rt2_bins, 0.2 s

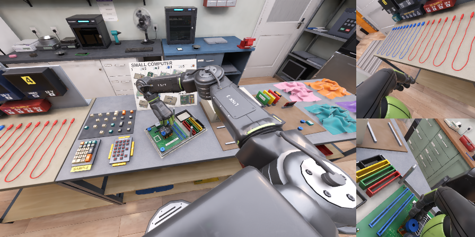R 486 -177 81, 0 0 -100, -94 -34 0, 27, tips 15 26 124, 24 68 126, 6 68 125, -10 40 66, -21 39 59. L 349 470 220, 0 0 -100, -82 -57 0, 96, tips 15 12 123, 21 -106 124, 4 -106 125, -13 -107 122, -28 -104 102. Base. Head -28 48. Camera 93 -35 574, 59 -32 -74, -47 -88 0

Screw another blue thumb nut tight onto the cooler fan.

0 128 127 128 129 128 210 181 128 128 128 128 128 128 128 128 128 128 128 128 128 128 128 128 128 128 128 128 128 0 128 128 128 128 128 128 128 128 128 128 128 128 128 128 128 128 128 128 128 128
